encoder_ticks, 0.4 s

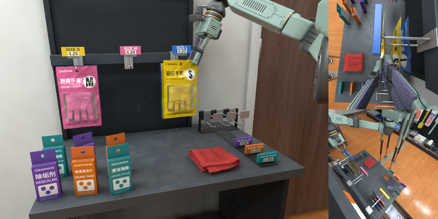R joints 56 95 -63 83 112 -101 134, 764 -57 1014, 7 42 -91, 99 -16 0, 1. Torso joints 603. Base. Camera 48 404 1056, 88 -41 -26, -43 -90 -2
2690,3133,1330,2993,3326,903,3577,1,603,0,0,2048

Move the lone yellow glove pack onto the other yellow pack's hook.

2683,3142,1319,2970,3329,909,3565,0,602,0,0,2048
